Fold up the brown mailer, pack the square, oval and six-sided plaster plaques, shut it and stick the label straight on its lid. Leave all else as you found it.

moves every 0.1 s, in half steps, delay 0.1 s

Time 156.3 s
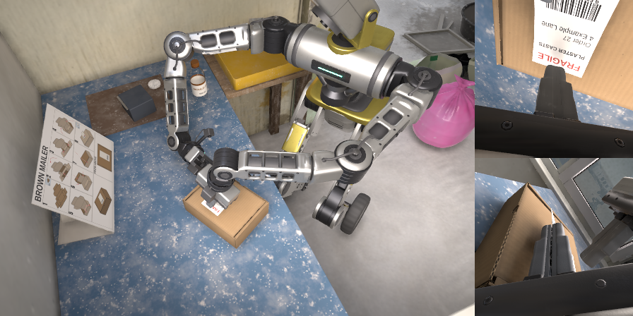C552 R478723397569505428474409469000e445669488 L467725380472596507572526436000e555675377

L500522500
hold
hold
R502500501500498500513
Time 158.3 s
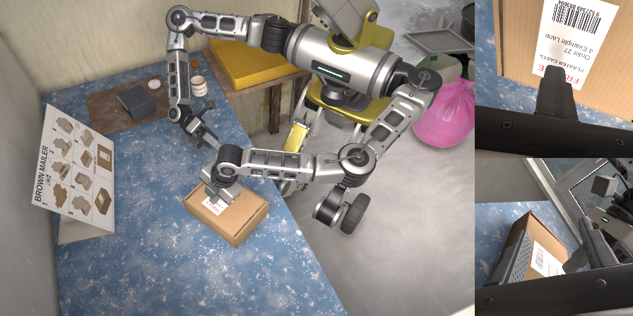C552 R478707416568505427474409469069e447660514 L471726386472596507572526436000e558676373

R481468516 L503526502
R494490505 L500510500
L500492500
L503474502
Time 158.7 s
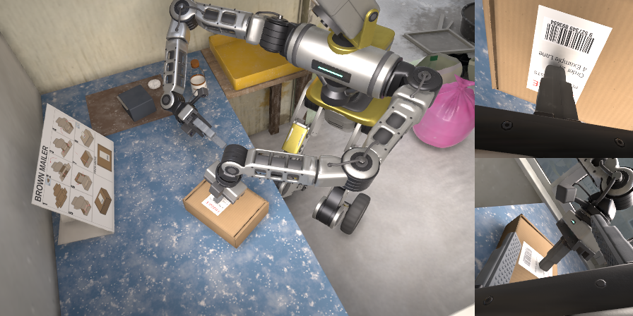C552 R475701419568505427474408469080e448660518 L472729386471596507572526436000e559677373

L518476523
L532494538
L525520531
L511536513
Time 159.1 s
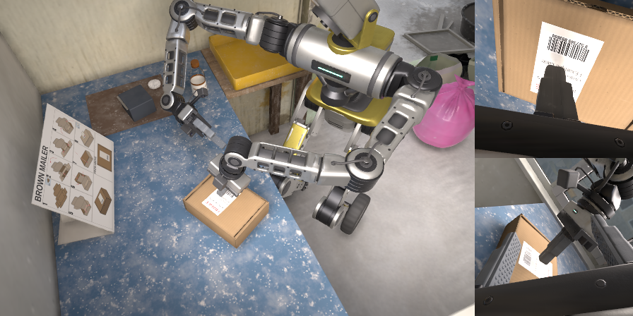C552 R474702419569505427474409469080e448660518 L476725391472596507572526436000e561676371

L503528502
L503506500500500500510
L506474495501500498507
L512440484501500498520
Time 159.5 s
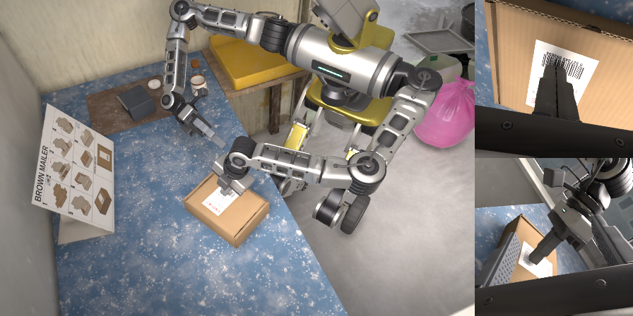C552 R475702419569505427474408469080e448660518 L477728393471595507572527436010e562678370

L525426466
L541438448500500500537
L549446437
L549448437500500500525
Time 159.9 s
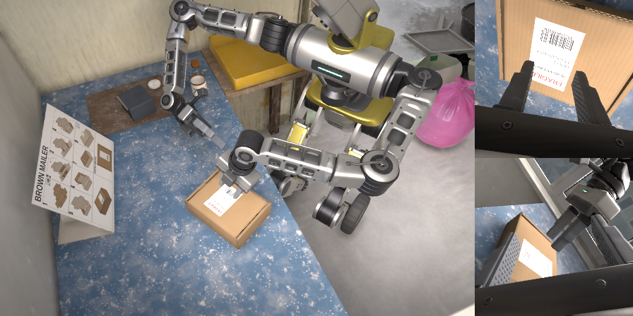C552 R474702418569505427474409469080e448660518 L484714384472596507572526436055e571670364

L549450440
L547454443
L529472464
hold
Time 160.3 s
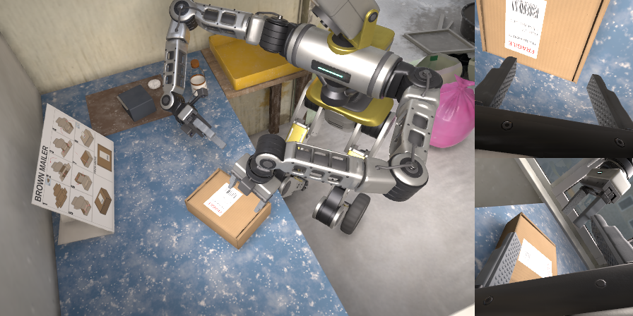C552 R474702418569505427474409469080e448660518 L493704372471596507572527436080e579667360

hold
hold
hold
hold
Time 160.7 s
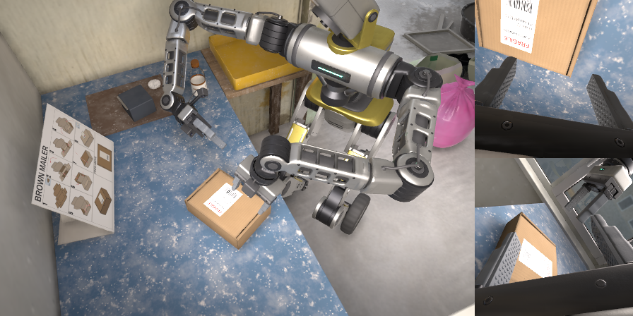C552 R474702418569505427474409469080e448660518 L494703371472596508572526436080e580666359

hold
hold
hold
hold
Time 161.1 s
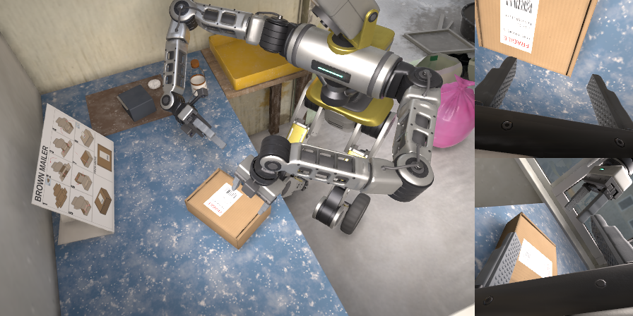C552 R474702418569505427474409469080e448660518 L494703371472596507572526436080e580666359

hold
hold
hold
hold
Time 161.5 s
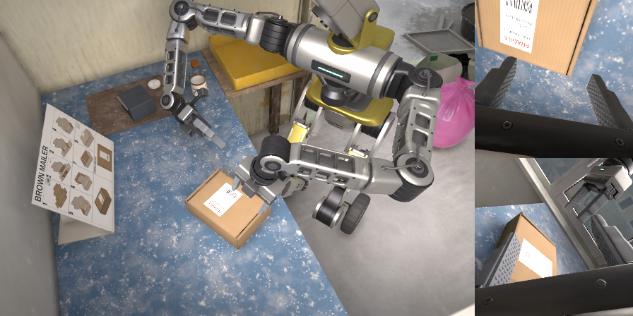C552 R474702418569505427474409469080e448660518 L494703371472596507572526436080e580666359

done
